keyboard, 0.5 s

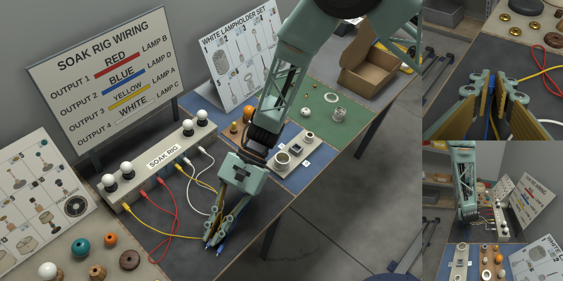R 2 914 388, -44 62 -65, -83 -1 55, 12. Base. Camera 944, 0 78 63, 100 0 0

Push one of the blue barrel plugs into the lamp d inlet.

> d4 r28 w7 e1 x12
